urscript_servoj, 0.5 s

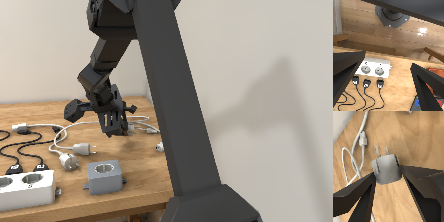R joints 14 35 84 -41 42 -44, 630 -424 59, 49 -33 -81, -85 1 -52, 36. L joints 64 39 38 2 104 65, 285 -3 220, -3 0 -100, -1 100 0, 66. Camera -122 -383 369, 92 -20 -33, -20 -98 2
servoj([0.2372, 0.6170, 1.4659, -0.7089, 0.7341, -0.7668]) # right
rq_move(118) # right
servoj([1.1154, 0.6843, 0.6558, 0.0292, 1.8196, 1.1278]) # left
rq_move(0) # left

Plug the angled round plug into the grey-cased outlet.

servoj([0.1633, 0.4253, 1.6390, -0.2379, 0.6256, -1.0639]) # right
rq_move(136) # right
